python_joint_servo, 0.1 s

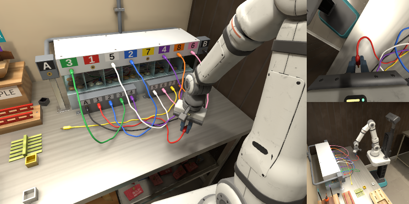R joints 4 11 140 -1 29 39, 388 -27 86, 0 -1 -100, 67 74 0, 13. Torso joints 508. Base. Camera -1 259 615, 71 -25 -65, -28 -96 7
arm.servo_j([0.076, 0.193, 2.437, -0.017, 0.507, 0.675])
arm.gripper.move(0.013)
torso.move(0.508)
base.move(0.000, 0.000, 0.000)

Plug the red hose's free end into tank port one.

arm.servo_j([-0.114, 0.166, 2.443, 0.005, 0.534, 0.723])
arm.gripper.move(0.000)
